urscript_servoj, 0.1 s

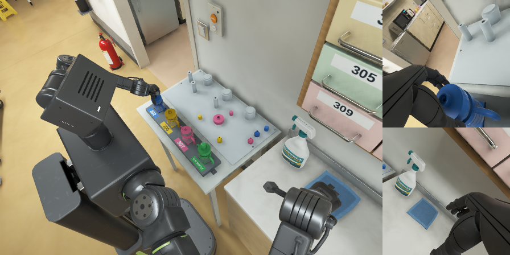R joints -65 76 93 125 87 -81 21, 376 -426 389, 0 0 -100, 100 0 0, 81, tips 13 -10 103, 18 89 104, 3 90 105, -11 90 102, -24 88 86. L joints 67 92 -105 126 24 -63 106, 366 440 104, 0 0 -100, -71 -71 0, 63, tips 13 -2 105, 20 -77 106, 6 -77 105, -8 -33 56, -18 -33 50. Torso joints 840. Base. Camera 101 -452 1009, 26 54 -80, 79 -60 -15
servoj([-1.1287, 1.3266, 1.6150, 2.1794, 1.5238, -1.4180, 0.3691]) # right
rq_move(0) # right
set_thumb([0.013, -0.010, 0.103]) # right
set_index([0.018, 0.089, 0.104]) # right
set_middle([0.003, 0.090, 0.105]) # right
set_ring([-0.011, 0.090, 0.102]) # right
set_little([-0.024, 0.088, 0.086]) # right
servoj([1.1699, 1.6049, -1.8376, 2.1921, 0.4119, -1.1033, 1.8575]) # left
rq_move(56) # left
set_thumb([0.013, -0.002, 0.105]) # left
set_index([0.020, -0.077, 0.106]) # left
set_middle([0.006, -0.077, 0.105]) # left
set_ring([-0.008, -0.033, 0.056]) # left
set_little([-0.018, -0.033, 0.050]) # left
set_torso([0.840])
set_base([0.000, 0.000, 0.0000])

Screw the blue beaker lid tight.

servoj([1.1698, 1.6046, -1.8377, 2.1918, 0.4126, -1.1027, 1.8562]) # left
rq_move(83) # left
set_thumb([0.013, -0.006, 0.105]) # left
set_index([0.020, -0.073, 0.106]) # left
set_middle([0.006, -0.072, 0.105]) # left
set_ring([-0.008, -0.033, 0.055]) # left
set_base([0.000, 0.000, -0.0002])
